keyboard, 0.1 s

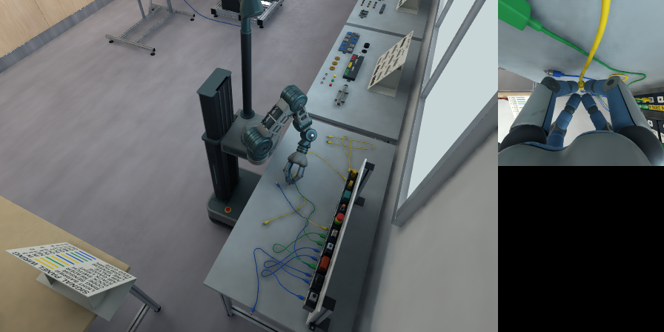R 208 1328 880, -36 63 -69, 42 -55 -72, 13, tips 0 -18 158, 20 0 158, 0 14 155, -13 0 155. Base. Camera 1385, -1 81 59, 100 1 0

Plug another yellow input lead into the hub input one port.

> a5 r14 s16 q2 x4 ring 1 0 -2
